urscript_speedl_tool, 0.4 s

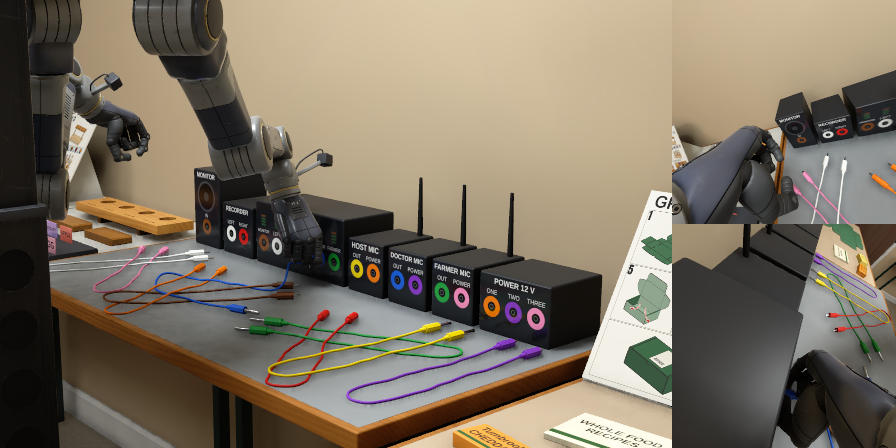R -58 471 1918, -2 95 32, 48 29 -82, 0, tips 15 36 105, 19 57 107, 6 45 63, -10 42 56, -22 42 51. L -411 291 2088, 25 97 3, -47 15 -87, 12, tips 17 -28 106, 17 -66 108, 6 -43 74, -10 -40 66, -21 -39 60. Base. Camera 504, 0 20 98, 100 0 0

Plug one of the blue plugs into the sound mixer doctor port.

speedl(in_tool([0.028, -0.008, 0.004, -0.05, 0.01, 0.25]), a=5) # right
rq_move(255) # right
set_thumb([-0.002, -0.001, 0.003]) # right
set_index([0.000, 0.000, 0.000]) # right
set_middle([0.000, 0.000, 0.000]) # right
set_ring([0.001, 0.003, -0.002]) # right
set_little([0.000, 0.000, 0.000]) # right
speedl(in_tool([0.000, 0.002, -0.001, 0.00, 0.00, 0.00]), a=5) # left
rq_move(224) # left
set_thumb([0.000, 0.000, 0.000]) # left
set_index([0.000, 0.000, 0.000]) # left
set_middle([0.000, 0.000, 0.000]) # left
set_ring([0.000, 0.000, 0.000]) # left
set_little([0.000, 0.000, 0.000]) # left
set_base([0.000, 0.000, 0.000])
